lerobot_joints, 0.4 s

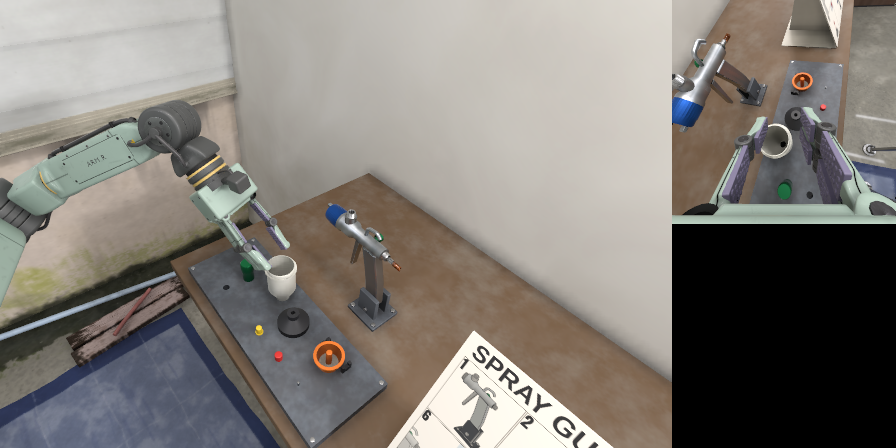R joints -82 83 62 119 -113 -79 -145, 661 48 992, 32 -57 -75, -94 -32 -15, 42. Torso joints 615. Base. Camera 479 -380 1466, 45 60 -67, 83 -56 5
{"j1.pos": -81.8, "j2.pos": 83.2, "j3.pos": 62.4, "j4.pos": 118.6, "j5.pos": -113.3, "j6.pos": -79.4, "j7.pos": -144.8, "grip.pos": 35, "t1.pos": 614.9, "forward.pos": 0.0, "left.pos": 0.0, "turn_left.pos": 0.0}

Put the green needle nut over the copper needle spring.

{"j1.pos": -91.9, "j2.pos": 59.8, "j3.pos": 62.8, "j4.pos": 108.2, "j5.pos": -124.3, "j6.pos": -83.9, "j7.pos": -125.7, "grip.pos": 35, "t1.pos": 615.4, "forward.pos": 0.0, "left.pos": 0.0, "turn_left.pos": 0.0}
